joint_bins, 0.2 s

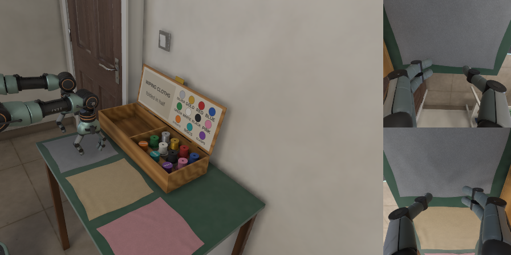R joints 42 -14 45 -10 -88 10, 611 -102 57, 0 0 -100, 100 0 0, 57, tips 0 -37 146, 12 37 147, -12 36 147. L joints 41 -14 47 -11 -89 10, 609 103 57, 0 0 -100, -100 0 0, 57, tips 0 38 145, 12 -37 147, -12 -37 147. Torso joints 776. Base. Camera 278 -1002 736, 62 60 -50, 74 -66 13

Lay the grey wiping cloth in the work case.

125 129 123 128 136 128 117 128 128 128 128 128 128 128 128 128 127 129 121 128 137 129 116 128 128 128 128 128 128 128 128 128 128 128 128 128
